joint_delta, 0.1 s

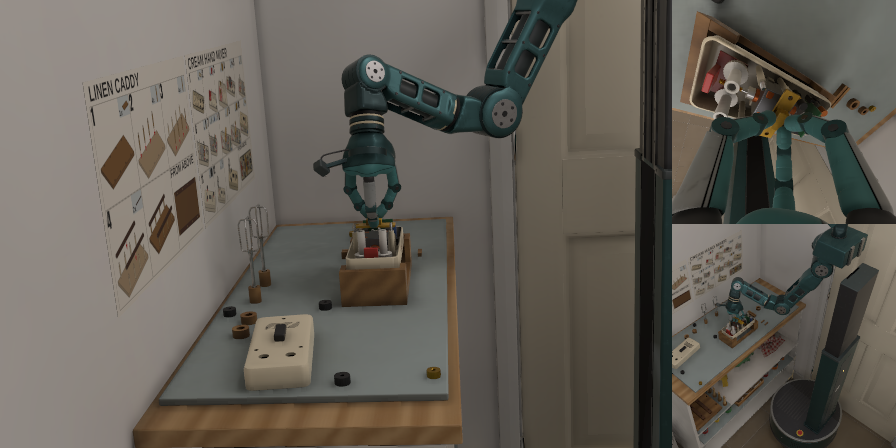R joints -28 24 93 22 -105 125, 455 201 145, 1 -27 -96, 0 -96 27, 9, tips 0 -20 153, 9 5 149, -8 4 150. Torso joints 838. Base. Camera 333 1718 527, 12 -96 -25, -99 -10 -8

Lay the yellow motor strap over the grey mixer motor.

R499496491499512496491t500509496i498499499m502499499 B500500500
